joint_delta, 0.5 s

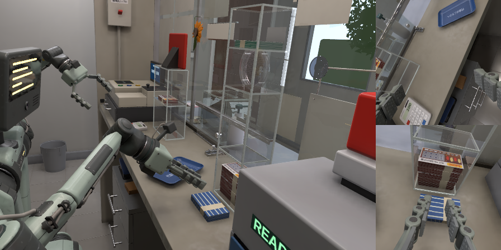R joints 134 71 -108 131 -114 74 67, 561 -276 89, 82 -6 -57, -7 -100 0, 27. L joints 41 108 15 128 -54 75 -13, 380 258 198, 67 -33 -67, -70 -59 -40, 116. Torso joints 242. Camera 257 -877 445, 39 87 -29, 92 -39 6

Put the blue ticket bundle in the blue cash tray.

R448559479507456432449582 L499502501500500499501500
